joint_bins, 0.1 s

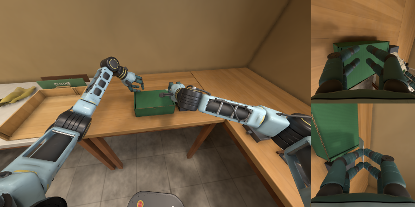R joints 78 37 -82 114 24 -69 73, 597 -52 177, 86 18 -48, 47 10 88, 0, tips 19 -4 130, 19 7 131, -19 7 130, -19 -5 130. L joints 61 19 -27 60 62 -85 123, 672 149 129, 32 -52 -79, 17 -79 59, 14, tips 18 15 131, 19 -15 131, -19 -15 131, -19 15 131. Torso joints 625. Base. Head 4 45. Camera 136 6 527, 70 6 -71, 8 -100 0

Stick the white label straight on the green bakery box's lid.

128 114 128 118 127 124 129 0 128 128 128 128 128 128 128 128 128 128 128 128 128 128 128 128 128 128 128 32 128 128 128 128 128 128 128 128 128 128 128 128 128 128 128 128 128 128
